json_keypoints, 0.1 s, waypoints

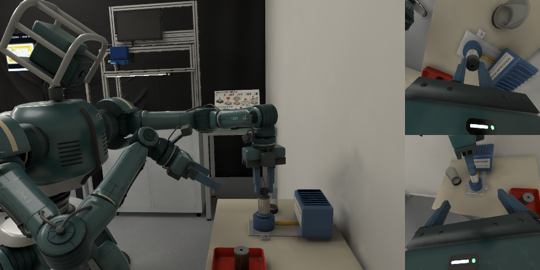R 458 107 168, 64 51 -58, 62 -78 0, 110. L 583 195 123, 0 0 -100, 81 59 0, 27. Base. Camera 814 -642 457, -44 88 -20, 90 44 -4
{"right": {"points": [381.4, 46.3, 237.8, 417.5, 158.2, 168.7, 498.2, 56.6, 168.1]}, "left": {"points": [583.0, 194.8, 243.4, 601.9, 208.4, 123.4, 564.0, 180.9, 123.5]}, "base": [0.0, 0.0, 0.000]}

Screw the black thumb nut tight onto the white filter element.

{"right": {"points": [381.5, 47.0, 237.4, 417.5, 158.9, 168.3, 498.3, 57.2, 167.7]}, "left": {"points": [583.2, 194.8, 236.5, 591.0, 200.4, 116.5, 574.8, 188.8, 116.6]}}
